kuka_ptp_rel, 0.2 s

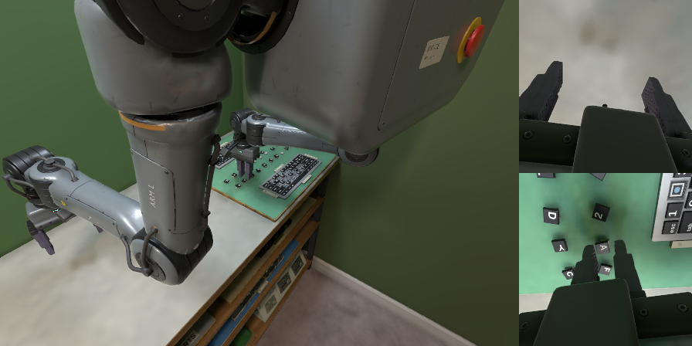R joints 4 0 -25 88 27 -92 67, 427 -115 52, 0 -1 -100, -93 -36 1, 22. L joints 5 2 22 94 1 -100 -23, 434 409 104, 0 0 -100, 0 -100 0, 94. Torso joints 594. Base. Camera -187 342 606, 62 -53 -58, -65 -76 0

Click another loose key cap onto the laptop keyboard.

R: PTP_REL {A1 0.53, A2 -0.40, A3 -0.18, A4 -0.92, A5 -0.25, A6 0.29, A7 -0.12}
